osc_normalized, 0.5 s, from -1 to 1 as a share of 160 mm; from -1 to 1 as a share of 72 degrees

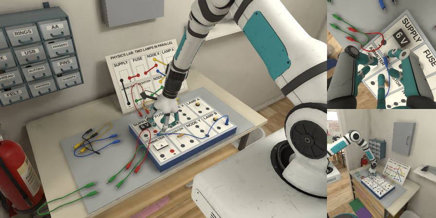R 595 36 116, 1 29 -96, -2 -96 -29, 36, tips 0 -26 133, 37 -12 149, 15 21 132, -16 21 132, -38 -12 150. Base. Camera -42 413 811, 66 -41 -63, -52 -85 1

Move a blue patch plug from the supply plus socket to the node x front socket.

[-0.006, -0.043, -0.055, -0.001, 0.001, -0.115, 0.55, 0.000, 0.000, 0.000, -0.023, 0.005, -0.016, 0.000, 0.000, 0.000, 0.000, 0.000, 0.000, 0.023, 0.001, -0.009, 0.000, 0.000, 0.000]
